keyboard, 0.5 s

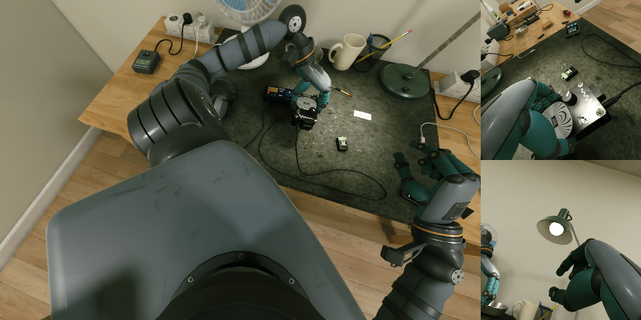R 347 304 134, -13 23 96, 11 -96 25, 10, tips 15 29 125, 15 64 125, 6 44 75, -10 40 66, -21 39 59. L 202 409 330, -3 98 -20, -95 3 30, 41, tips 16 -14 123, 21 -74 124, 4 -65 123, -12 -71 121, -27 -81 109. Camera 483, 0 93 36, 100 0 0

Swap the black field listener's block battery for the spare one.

R> a40 f16 w75 L> d17 r21 w9 k5 q29 j7 x15 middle 0 -1 1 ring 0 1 -1
